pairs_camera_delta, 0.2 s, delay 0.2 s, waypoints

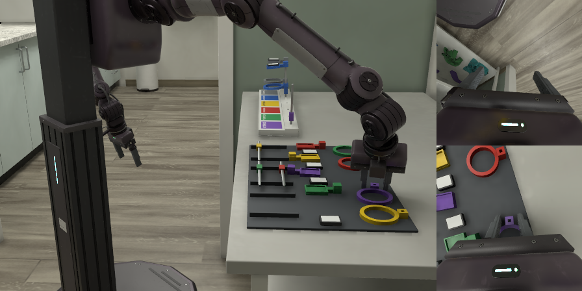R 354 86 1144, 15 66 74, 96 8 -27, 36. L -333 49 1894, 23 84 50, -66 -24 71, 110. Base. Camera 1305, -1 -94 -33

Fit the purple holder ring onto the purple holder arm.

R: position x=+0 y=+0 z=-1 rotation rx=+0.2 ry=+0.1 rz=+0.1 grip=-36 | L: position x=+0 y=+0 z=+0 | base forward=+1 left=+0 turn_left=+0.0
